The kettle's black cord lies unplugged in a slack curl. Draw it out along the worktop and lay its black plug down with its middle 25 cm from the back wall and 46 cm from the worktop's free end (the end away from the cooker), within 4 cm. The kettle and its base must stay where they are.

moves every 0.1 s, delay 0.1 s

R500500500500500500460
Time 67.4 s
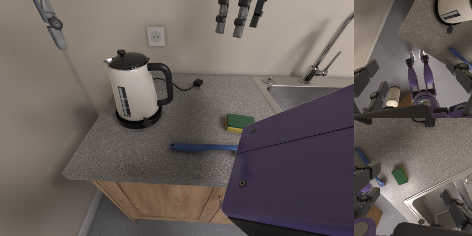C544 R546525368500600500574500567128e596481303 L439519299500600500574500567128e399477228

R500502503500503500460
R501506508500506500460
R502511515500511501460
R502515520500515501460
R500517521501517501472
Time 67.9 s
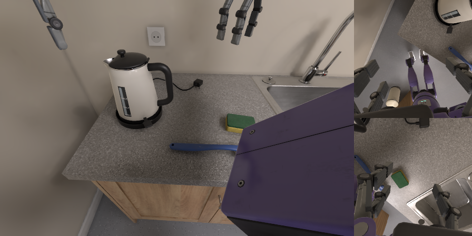C544 R546528373499600500582501557082e595482305 L439519299500600500574500567128e399477228

R498517521501517501500
R496516521501517501500
R494516521501517500500
R492516521500517500500
R490516520500517501500
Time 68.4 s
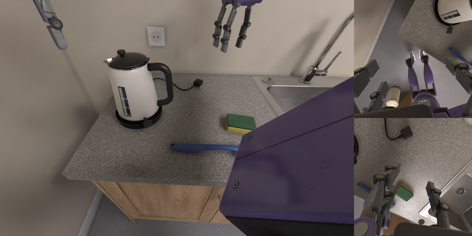C544 R544537385499600501596501528064e591486313 L439519299500600500574500567128e399477228

R489517520501517501500
R488517519501516501500
R488516517501516501500e493517517
R488516516501516502500e492515516
R488516516501516502500e489507512
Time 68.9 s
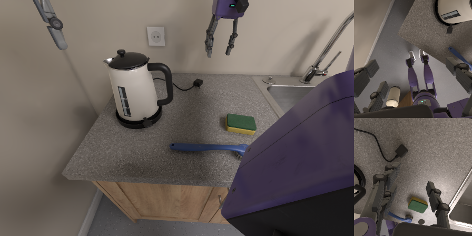C544 R538546395497600502600503496064e587495323 L439519299500600500574500567128e399477228

R488517515500517501500e483494507
R486518515500517501500
R485519514501516502500
R487521512501516502500
R489522510500517502500
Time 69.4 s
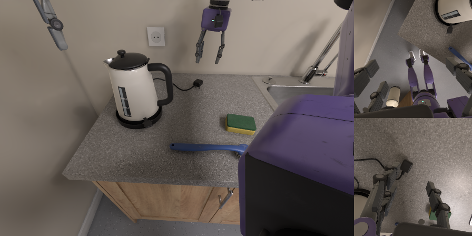C544 R531557403496600503593505465064e578494328 L439519299500600500574500567128e399477228

R491521508500516502500
R493517505501512501500
R496511503501508501500
R498505501
hold
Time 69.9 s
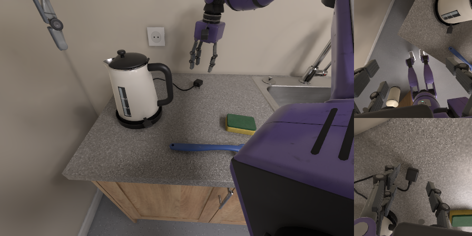C544 R527566406495600504583507444064e571493330 L439519299500600500574500567128e399477228

hold
R499511500500500500500
R499524501
R499532502
R498534502
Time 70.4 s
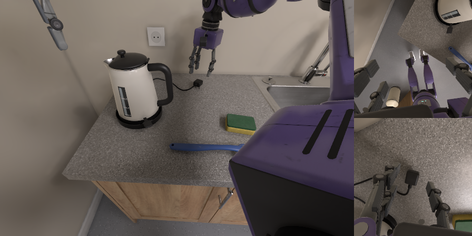C544 R527573406495600504583507444064e571494331 L439519299500600500574500567128e399477228

R498529501
R498522501
R499515501
R500511500
R500506500
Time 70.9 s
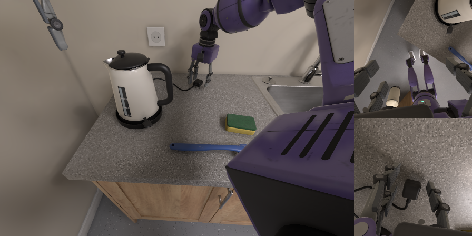C544 R526586407495600504583507444064e567497334 L439519299500600500574500567128e399477228

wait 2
R500499500500500500460
R500500500500500500460
R500500500500500500460
hold
R500500500500500500464
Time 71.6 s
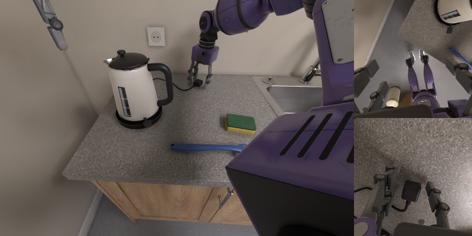C544 R526587406494600504583507444058e567498334 L439519299500600500574500567128e399477228

hold
hold
hold
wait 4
R502493496500503500500
R505487490499507499500
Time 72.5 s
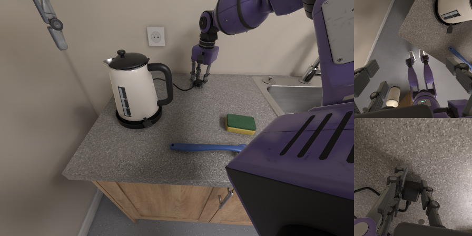C544 R526587406494600504583507444034e567498334 L439519299500600500574500567128e399477228

R509488483499510499500
R512492478498512499500
R512497476498513498500
R510500476498512498500e516495489
R509501475498512498500e504480486
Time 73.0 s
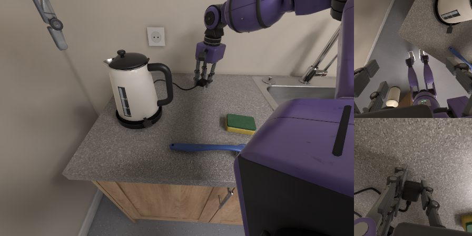C544 R531582397497600504570505429034e580498329 L439519299500600500574500567128e399477228

R510501475498512499500e499476486
R509504477498512499500
R508506481498510499500
R506507487498507499500
R503507492499504500500
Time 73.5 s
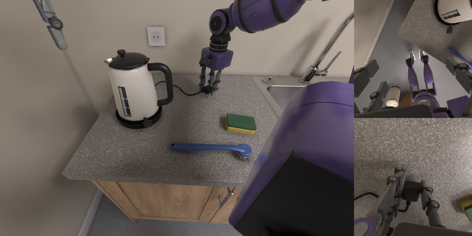C544 R536584385500600501553501416034e581487322 L439518299500600500574500567128e399477228

R501507496499502500500
R500506499
hold
hold
R500500500
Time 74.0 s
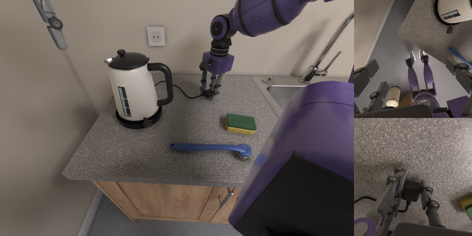C544 R536587383500600500550500413034e581487322 L439519299500600500574500567128e399477228

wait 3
R500500500500500500540
R500500500500500500540
R500500500500500500540
R500500500500500500540
R500500500500500500540
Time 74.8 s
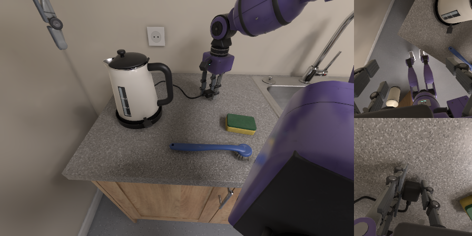C544 R536587383500600500550500413041e581487322 L439519299500600500574500567128e399477228

R500500500500500500535
hold
hold
hold
hold
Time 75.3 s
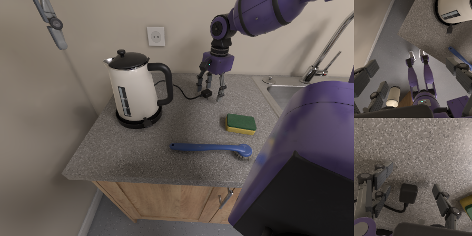C544 R536587383500600500550500413092e581487322 L439519299500600500574500567128e399477228

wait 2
R500492501
R500481501
R500470500
R500464499
R500460499e505491489
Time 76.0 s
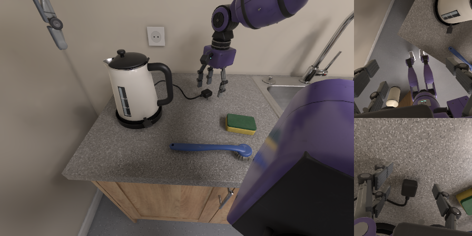C544 R536579383500600500550500413092e580484319 L439519299500600500574500567128e399477228

R500461500e507495491
R500468501e504496493
R500477500e503500497
R500488500e503502500
Re502502501
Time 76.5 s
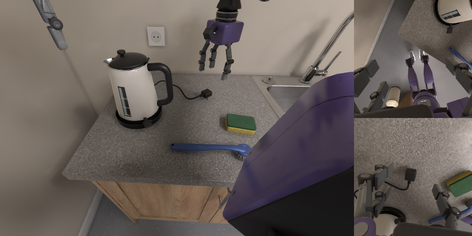C544 R536561383500600500550500413092e583480315 L439519299500600500574500567128e399477228

hold
hold
hold
hold
hold
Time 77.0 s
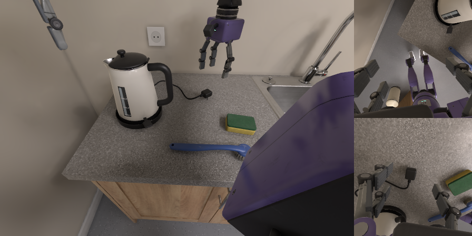C544 R536560383500600500550500413092e583481315 L439519299500600500574500567128e399477228

R500500500
hold
hold
hold
hold
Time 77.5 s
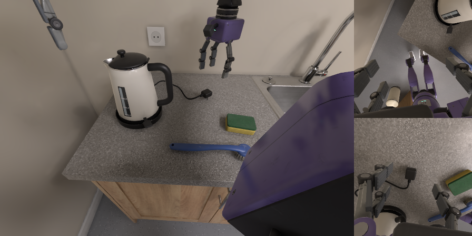C544 R536560383500600500550500413092e583481315 L439519299500600500574500567128e399477228

done
